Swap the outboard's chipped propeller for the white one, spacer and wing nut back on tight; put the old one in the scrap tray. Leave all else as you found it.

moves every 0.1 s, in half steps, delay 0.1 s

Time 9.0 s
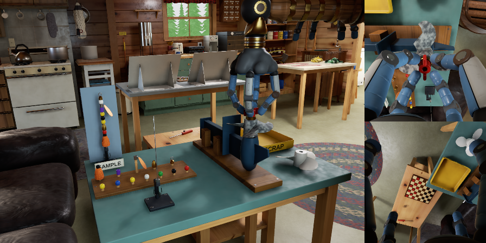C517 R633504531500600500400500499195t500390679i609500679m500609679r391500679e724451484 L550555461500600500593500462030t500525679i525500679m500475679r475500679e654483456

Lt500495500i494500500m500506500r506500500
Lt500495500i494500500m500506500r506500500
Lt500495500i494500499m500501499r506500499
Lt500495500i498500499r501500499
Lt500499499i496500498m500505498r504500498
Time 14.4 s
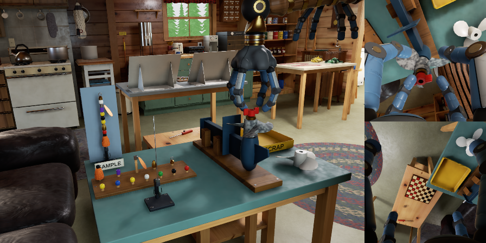C517 R633504531500600500400500499195t500390679i609500679m500609679r391500679e725451484 L553553467500600500573500568069t500547679i547500678m503458678r453500679e656464460

L551500469500516500500m498493501
L557498494498516499500m497495501
L551498517498518499500m496499500e537490466
L530500536500518500500m495503499e518492483
L510500546501516498500m495506499
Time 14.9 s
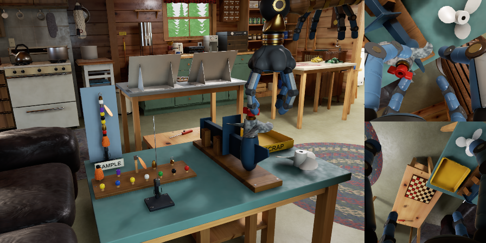C517 R633504531500600500400500499195t500390679i609500679m500609679r391500679e724451484 L566553465499600500584501554082t500547679i547500678m502445680r453500679e667463450

L484498541501518498500m499508498
L464498530500518500500m503507499
L453500509502518501500m504505499
L448500485503520499500
L458502461501520498500m505495502
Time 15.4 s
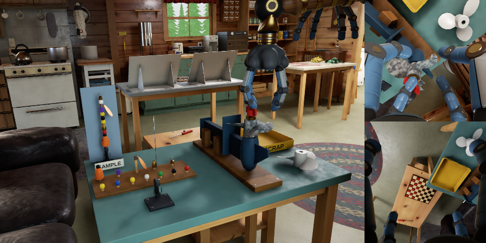C517 R634504531500600500400500499195t500390679i609500679m500609679r391500679e725452484 L560553471499600500592501540067t500547679i547500678m496460677r453500679e660466456

L474502445501518498500m505493503
L500500439500516500500m503492503e504508495
L524498443500516500500m499493502
L543498462500518500500m497494501
L551498481500518500500
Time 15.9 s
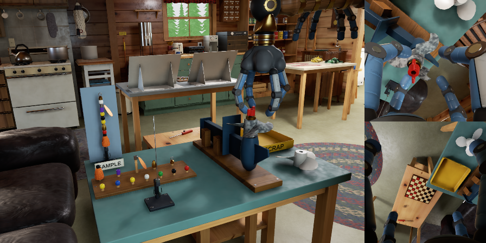C517 R633504531500600500400500499195t500390679i609500679m500609679r391500679e724451484 L559553458500600500597500523077t500547679i547500678m506450680r453500679e664469452

L549498506500516500500m496502500
L537500527498516499500m495506499
L516500541499518497500m497508498
L491500545501518498500m501508498
L467500535500518500500m503507498
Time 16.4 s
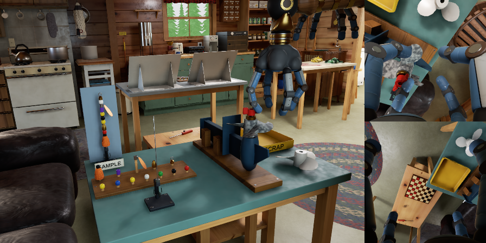C517 R633504531500600500400500499195t500390679i609500679m500609679r391500679e724451484 L568553463500600500600500507076t500547679i547500678m493451679r453500679e669469447

L451500519500520500500m504502500
L445500494503520499500m505497501
L449500470503518499500m506494502e456514536
L464500450501518498500m505492503
L485500438500516500500m501492503
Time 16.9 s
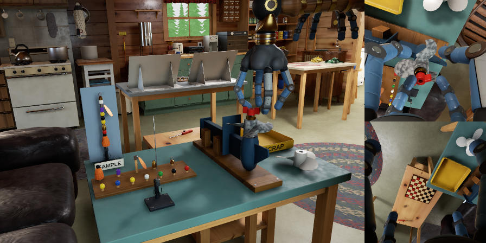C517 R633504531500600500400500499195t500390679i609500679m500609679r391500679e725451484 L557553463500600500599500489069t500547679i547500678m503458677r453500679e660473455

L512498441500516500500m498493502
L533498452500516500500m497495501
L544498475500516500500m496499500
L549498498498518499500m495503499
L540500520498518499500m496507499
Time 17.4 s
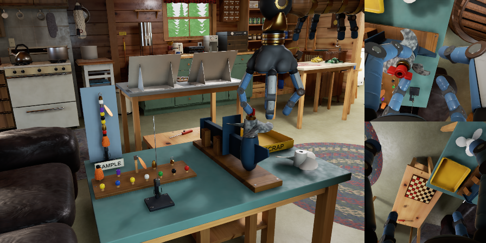C517 R633504531500600500400500499195t500390679i609500679m500609679r391500679e724451484 L563552452499600501596501472083t500547679i547500678m501444681r453500679e668476446

L523500539501518498500m499509498
L497500546501518498500m503508499e489496513
L475500544500518500500m504505499
L457502528500518500500m505499501
L447502507501518498500m505495501
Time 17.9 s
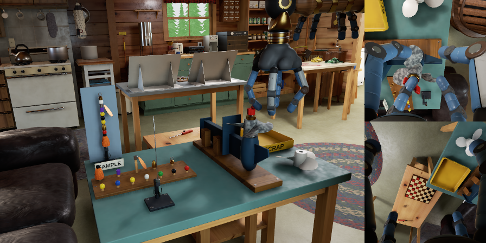C517 R634504531500600500400500499195t500390679i609500679m500609679r391500679e724451484 L564552461499600500590501457067t500547679i547500678m496460677r453500679e666477448

L449500489501516498500m505493502
L460500476501512498500m503492502
L474498470500510500500m501493502
L486498474500508500500m498494501
L492498493m497496501
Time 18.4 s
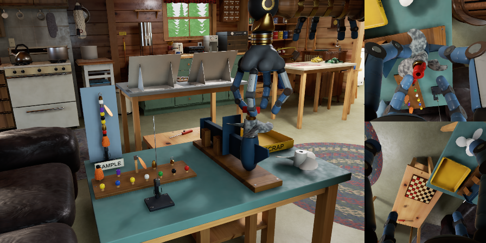C517 R633504531500600500400500499195t500390679i609500679m500609679r391500679e725451484 L554552457500600500584500445074t500547679i547500678m505453679r453500679e658481454

L495500509m496497501
L499500510m496499500
Lm498502499
Lm499503499
hold
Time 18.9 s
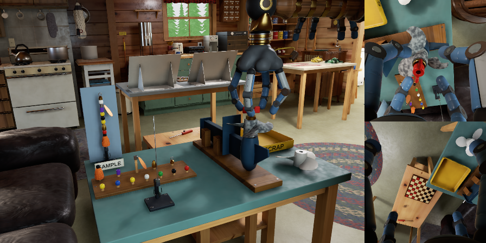C517 R633504531500600500400500499195t500390679i609500679m500609679r391500679e724451484 L553552458500600500583500445075t500547679i547500678m500452679r453500679e657481455

L499498497t500497500i498500500m500503500r502500500
L496500501500504500500t500492500i493500500m500508500r508500500
L492502504500510500500t500488500i489500500m500512500r512500500
L492504504500512500500t500488500i489500500m500512500r512500500
L492504504500510500500t500488500i489500500m500512500r512500500
L492502506502510501500t500489500i489500500m500512500r512500500e492500506
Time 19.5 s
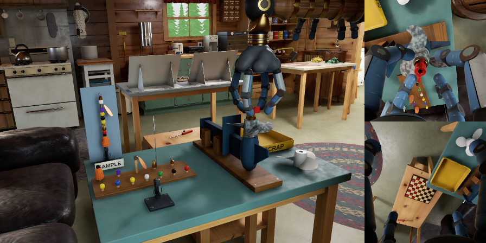C517 R633504531500600500400500499195t500390679i609500679m500609679r391500679e724451484 L552553459500600499579500439050t500534679i537500679m500464679r465500679e655483455

L492502506502510501500t500495500i490500500m500506500r505500500
L494502504500510500500t500497500i495500500m500506500r505500500
L495500503500510500500m500501500r501500500
L496500501500512500500t500495498i496500498m500507497r507500497
L498500499500512500500t500499500i498500500m500502500r502500500
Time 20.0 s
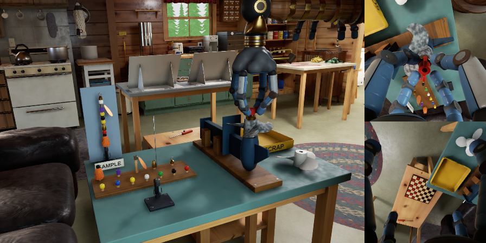C517 R633504531500600500400500499195t500390679i609500679m500609679r391500679e724451484 L550554461500600500573500431032t500525679i527500679m500473679r474500679e654484456

Lt500497499i495500498m500506498r506500498
L499500497500502500500t500502501i500500501m500499501r498500501
L499500497t500500501m500500501r500500501
Lt500496501i498500501m500503501r503500501
L501498498t500495500i496500500
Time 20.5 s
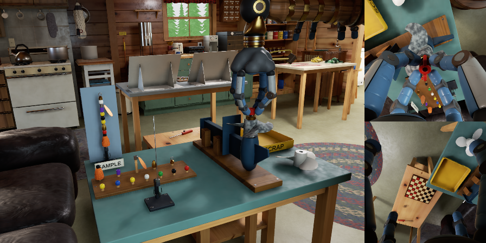C517 R633504531500600500400500499195t500390679i609500679m500609679r391500679e724451484 L550554461500600499569500428028t500524679i525500679m500476679r476500679e654485456

Lt500494500i495500500m500506500r505500500
Li495500500m500506500r505500500
Lt500499499i495500500m500501499r501500499
Lt500496498i497500499m500505498r504500498
Lt500489494i488500493m500515492r514500492
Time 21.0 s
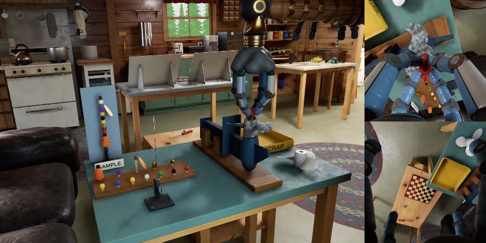C517 R633504531500600500400500499195t500390679i609500679m500609679r391500679e724451484 L550554461500600500570500428019t500519679i520500679m500480680r480500679e654484456

Lt500484492i482500488m500522488r521500488
Lt500486492i483500489m500520488
Lr519500489
L501498498502486501500
L501498498502468501500
L501498498500448500500
L501498498500432500500
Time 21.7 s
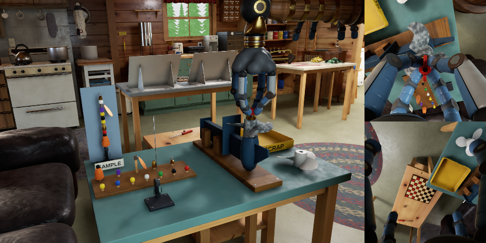C517 R633504531500600500400500499195t500390679i609500679m500609679r391500679e724451484 L550554461500600500581500441017t500518679i519500678m501481679r482500678e654482457

L501498498500424500500t500485492i481500489m499522487r520501488e497456516
L499498497500420500500t500483490i479500487m499524485r523501486
L499498497502428501500t500482489i476500485m499527483r525500484
L501498498502440501500
L501494498500460500500
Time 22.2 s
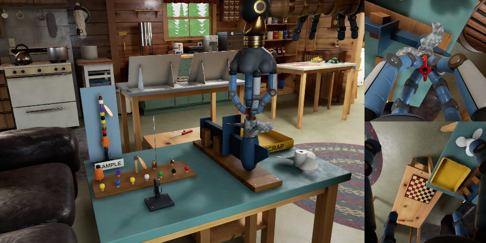C517 R633504531500600500400500499195t500390679i609500679m500609679r391500679e724451484 L550554461500600500600500507017t500518679i519500678m500481679r482500678e653472460

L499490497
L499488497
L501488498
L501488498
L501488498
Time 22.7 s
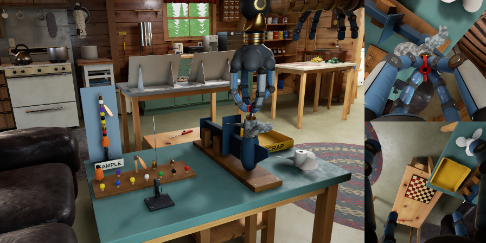C517 R633504531500600500400500499195t500390679i609500679m500609679r391500679e724451484 L550552461500600500598500519017t500518679i519500678m500481679r482500678e653470461

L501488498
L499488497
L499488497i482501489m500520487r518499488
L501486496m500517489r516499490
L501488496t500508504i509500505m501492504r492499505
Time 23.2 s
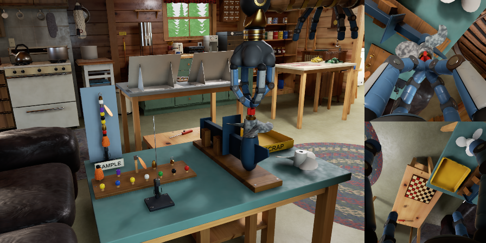C517 R633504531500600500400500499195t500390679i609500679m500609679r391500679e724451484 L550549461500600500598500519001t500511675i510500674m499490674r490501674e653468461

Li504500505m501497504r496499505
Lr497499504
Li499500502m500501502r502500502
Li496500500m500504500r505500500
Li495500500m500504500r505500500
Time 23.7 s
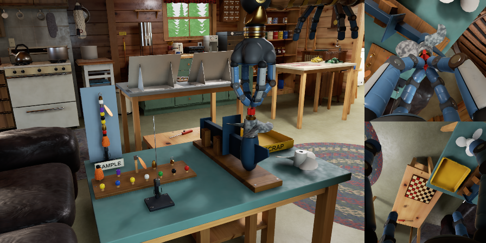C517 R633504531500600500400500499195t500390679i609500679m500609679r391500679e724451484 L550548461500600500598500519012t500519679i514500679m500487679r486500679e653468461

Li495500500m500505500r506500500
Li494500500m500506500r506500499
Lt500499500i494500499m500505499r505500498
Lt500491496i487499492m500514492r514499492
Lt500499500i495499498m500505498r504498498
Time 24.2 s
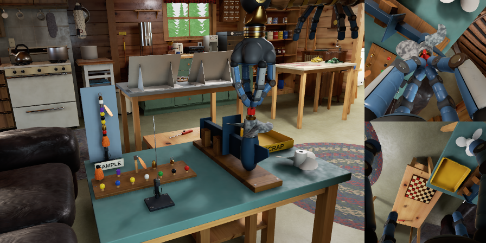C517 R633504531500600500400500499195t500390679i609500679m500609679r391500679e724451484 L550548461500600500598500519009t500518679i511501681m500489681r490502680e653468461

L501498498t500500501i506498499m500494498r493498499
L501490498t500506501i513498500m500489499r485498501
L501484498t500511500i520499501m500481501r479499502
L501484498t500512500i516500500m500484500r484500500
L499486497i510500500
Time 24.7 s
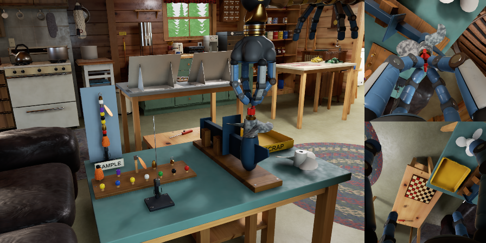C517 R633504531500600500400500499195t500390679i609500679m500609679r391500679e724451484 L550546461500600500598500519028t500524679i524500680m500476680r476500680e654467461

L499488497t500504500
L501490498
L501490498
L501492498
hold
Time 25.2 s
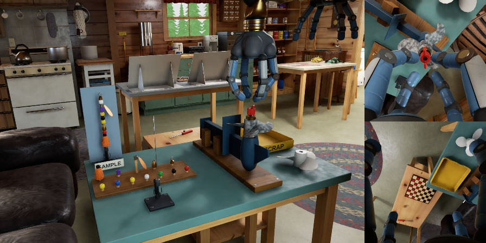C517 R633504531500600500400500499195t500390679i609500679m500609679r391500679e724451484 L550543461500600500598500519041t500530679i530500679m500470679r470500679e654465461

hold
L499512497500498500500t500499500i499500500m500502500r501500500
L499526497500496500500t500497499i495500498m500505498r504500498
L499528497500494500500t500499500i499500500m500501500r501500500
L501524498500494500500
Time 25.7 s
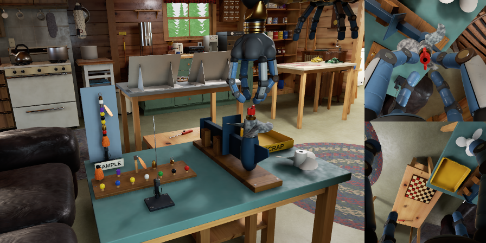C517 R633504531500600500400500499195t500390679i609500679m500609679r391500679e724451484 L550546461500600500598500521037t500529678i528500678m500472678r472500678e653468461

L501522496
L499520496i501500500
L499516497
L501512498
L501508498
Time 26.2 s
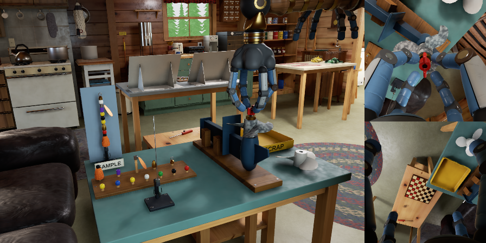C517 R633504531500600500400500499195t500390679i609500679m500609679r391500679e724451484 L550552461500600499597500523038t500529679i529500679m500471679r471500679e653471460

L501506498t500497500i497500500m500503500r503500500
L499504497t500495500i495500500m500505500r505500500
L499502497t500495500m500505500
Lt500495500i495500500m500506500r505500500
Lt500495500i495500500m500506500r505500500
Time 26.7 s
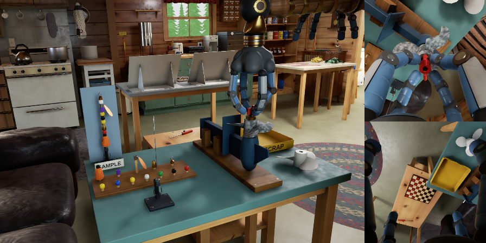C517 R633504531500600500400500499195t500390679i609500679m500609679r391500679e724451484 L550554461500600500597500523029t500524679i524500679m500475679r476500679e653472460

Lt500495500i495500500m500506500r505500500
Lt500495500i495500500m500506500r506500500
Lt500499500i494500500m500501500r506500500
L501500498t500496498i494500497m500507496r506500497
Lt500489494i485500491m500517490r515500491
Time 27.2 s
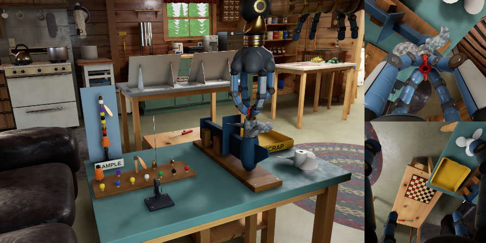C517 R633504531500600500400500499195t500390679i609500679m500609679r391500679e724451484 L550554461500600500597500523020t500520680i520500680m500480680r481500680e653472460

Lt500483490i476500484m500526484r524500484
L501500498502496501500t500482489i474500483m500527483r526500483
L501498498502476501500r525500484e496482505
L501498498500452500500
L501498498500438500500
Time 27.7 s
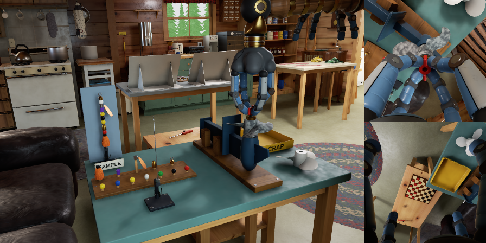C517 R633504531500600500400500499195t500390679i609500679m500609679r391500679e724451484 L550554461500600500593500536017t500518678i519501679m501482679r482499678e653469461

L501496498500436500500i475497484m497526484r524502485
L498492499500458500500m493526483r523505485
L497488501i473492483m489526483r520508486
L498500499500502500500i472490483m486526484r519509487
L498500499502500501500
